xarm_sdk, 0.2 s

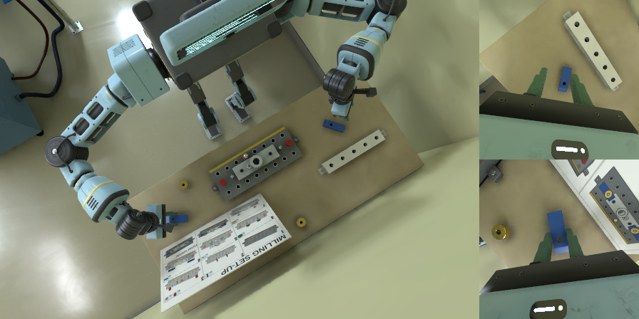R 477 -427 30, 19 37 -91, 88 -47 0, 28. L 473 293 113, 33 28 -90, 64 -77 0, 46. Base. Camera 558 -179 1199, -12 6 -99, 52 86 -2
right.set_servo_cartesian([477.1, -426.9, 29.7, -179.8, -24.8, 62.0])
right.set_gripper_position(215)
left.set_servo_cartesian([473.0, 292.8, 112.9, 179.9, -25.5, 40.0])
left.set_gripper_position(353)
base.move(0.0, 0.0, 0.0)

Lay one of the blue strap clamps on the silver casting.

right.set_servo_cartesian([475.3, -401.2, 60.7, -179.8, -24.8, 63.5])
right.set_gripper_position(0)
left.set_servo_cartesian([472.8, 293.1, 112.9, 179.8, -25.5, 40.0])
base.move(0.0, 0.1, 0.0)
